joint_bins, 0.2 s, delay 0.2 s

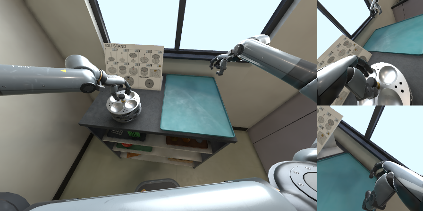R joints 57 81 -52 86 90 -53 18, 675 -405 178, -1 17 -99, 100 6 0, 22, tips 17 20 107, 26 73 109, 6 43 74, -13 40 67. L joints 113 82 -118 127 90 -28 20, 541 146 154, -1 0 -100, -70 71 0, 42, tips 17 -17 123, 26 -76 125, 6 -76 125, -13 -40 67. Torso joints 655. Base. Head -5 50. Camera 127 -7 545, 64 -6 -77, -9 -100 0

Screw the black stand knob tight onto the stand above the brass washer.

128 128 128 128 128 128 128 59 128 128 128 128 128 128 128 128 128 128 128 128 121 121 135 136 90 86 215 112 128 128 128 128 128 128 128 128 128 128 128 128 128 128 128 128 128 128
